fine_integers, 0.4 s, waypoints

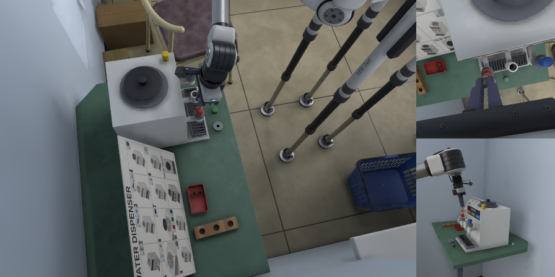R 717 137 262, 21 -3 -98, -10 -99 1, 9. Base. Camera 868 558 1121, -15 -32 -94, -95 30 5
71746,13727,26239,31023,-1554,3248,872,0,0,0

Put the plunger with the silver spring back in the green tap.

70798,6194,26177,31030,-1558,3242,576,-10,-5,-3
